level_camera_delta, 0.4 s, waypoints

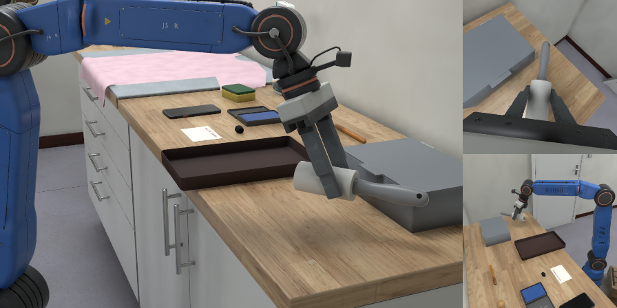R 180 422 1017, 37 90 -21, -47 0 -88, 51. Camera 499, 0 34 94, 100 0 0

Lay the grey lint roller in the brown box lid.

R405474618500469500490
